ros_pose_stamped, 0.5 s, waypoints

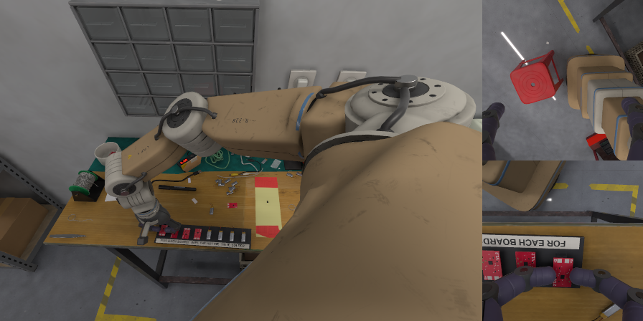R 418 -146 12, 0 0 -100, 86 51 0, 13, tips 0 -15 129, 0 15 130. L 279 286 339, 0 0 -100, 0 -100 0, 126, tips 0 75 146, 0 -74 147. Base. Head -55 50. Camera 62 -62 689, 37 -53 -77, -82 -57 0
right_pose: {position: {x: 0.4184, y: -0.1464, z: 0.0121}, orientation: {x: 0.493, y: 0.870, z: -0.001, w: 0.002}}
right_gripper: {position: 0.0131}
right_thumb: {thumb_x: 0.0000, thumb_y: -0.0149, thumb_z: 0.1295}
right_index: {index_x: 0.0000, index_y: 0.0147, index_z: 0.1304}
left_pose: {position: {x: 0.2793, y: 0.2857, z: 0.3387}, orientation: {x: 1.000, y: 0.000, z: -0.001, w: 0.000}}
left_gripper: {position: 0.1261}
left_thumb: {thumb_x: 0.0000, thumb_y: 0.0746, thumb_z: 0.1460}
left_index: {index_x: 0.0000, index_y: -0.0740, index_z: 0.1466}
base: {forward: 0.0000, left: 0.0000, turn_left: 0.000}
head: {pan: -0.960, tilt: 0.873}

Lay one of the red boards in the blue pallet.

right_pose: {position: {x: 0.4187, y: -0.1472, z: 0.0242}, orientation: {x: 0.493, y: 0.870, z: 0.001, w: -0.002}}
right_gripper: {position: 0.0000}
right_thumb: {thumb_x: 0.0000, thumb_y: -0.0131, thumb_z: 0.1285}
right_index: {index_x: 0.0000, index_y: 0.0117, index_z: 0.1292}
left_pose: {position: {x: 0.2796, y: 0.2850, z: 0.3389}, orientation: {x: 1.000, y: 0.000, z: 0.000, w: 0.000}}
head: {pan: -0.954, tilt: 0.872}
